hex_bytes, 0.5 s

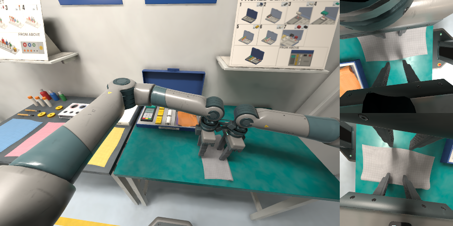R 261 539 316, -6 100 1, 10 0 99, 46. L 154 515 326, -1 100 0, -10 0 -100, 45. Base. Head 6 40. Camera 554, 0 65 76, 100 0 0

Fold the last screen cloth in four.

7F87FA782800800800A45832808815800800800A50800800800800800
